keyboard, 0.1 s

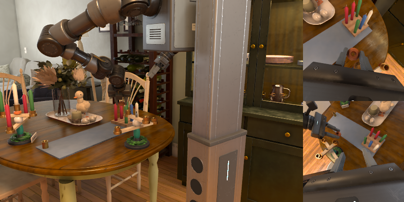R -7 198 1443, -63 76 -11, -18 0 98, 53. L -160 325 1323, 0 78 63, 100 0 0, 36. Base. Camera 525, 0 23 97, 100 0 0

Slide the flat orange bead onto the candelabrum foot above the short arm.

L> d15 r2 s17 e1 x10
